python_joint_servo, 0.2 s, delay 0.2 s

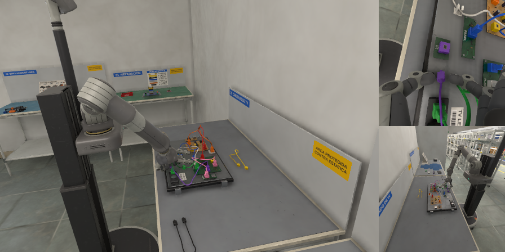R joints 81 64 50 136 -63 19 2, 405 -25 48, 19 51 -84, 97 4 25, 26, tips 0 -25 158, 30 125 157, 0 24 160, -30 121 160. Torso joints 882. Base. Camera 302 -1188 739, 18 92 -36, 98 -21 -6
arm.servo_j([1.408, 1.113, 0.874, 2.381, -1.101, 0.327, 0.036])
arm.gripper.move(0.026)
arm.move_thumb(0.000, -0.025, 0.158)
arm.move_index(0.030, 0.125, 0.157)
arm.move_middle(0.000, 0.024, 0.160)
arm.move_ring(-0.030, 0.121, 0.160)
torso.move(0.882)
base.move(0.000, 0.000, 0.000)

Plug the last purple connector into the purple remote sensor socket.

arm.servo_j([1.407, 1.114, 0.872, 2.379, -1.102, 0.326, 0.036])
arm.gripper.move(0.019)
arm.move_thumb(0.000, -0.021, 0.158)
arm.move_middle(0.000, 0.019, 0.160)
arm.move_ring(-0.030, 0.125, 0.157)
